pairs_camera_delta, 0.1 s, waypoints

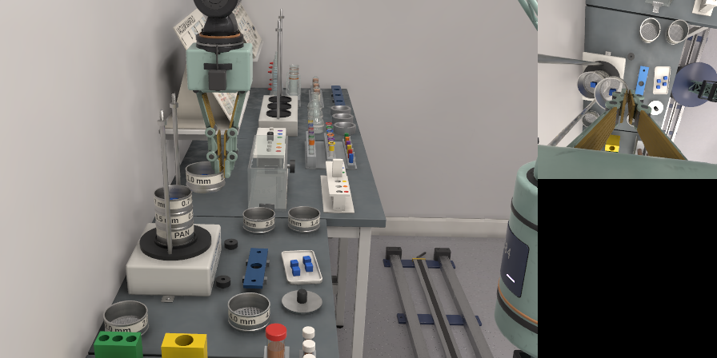R -93 -28 1280, 0 93 37, 100 2 -4, 5. Camera 703, 0 -93 -37

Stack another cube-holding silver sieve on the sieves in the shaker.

position x=-57 y=+3 z=+3 rotation rx=+0.0 ry=+0.0 rz=+0.1 grip=-4
